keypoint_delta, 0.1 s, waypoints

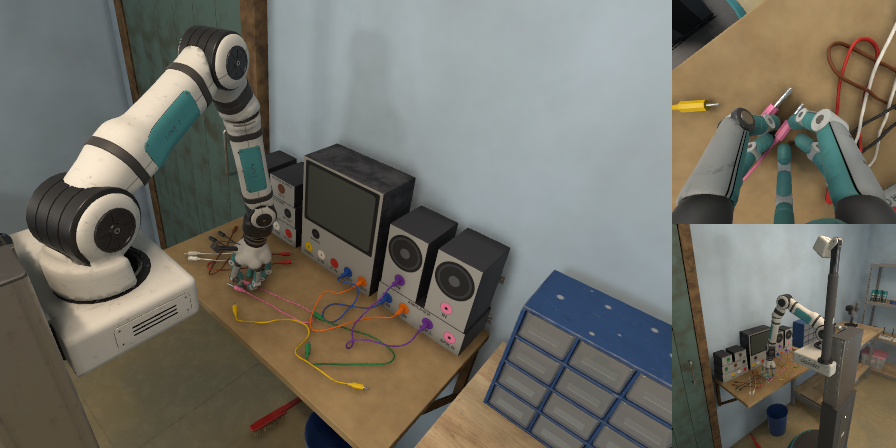R -197 830 949, -19 98 8, 64 6 76, 28, tips 0 -22 146, 21 -7 146, 13 18 147, -13 18 146, -21 -7 147. Base. Camera 853, 4 55 83, 100 -7 0

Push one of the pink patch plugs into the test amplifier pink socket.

R499505500498500497504501504t500499501i500501500m500500500r499500500l499499500 B500500500
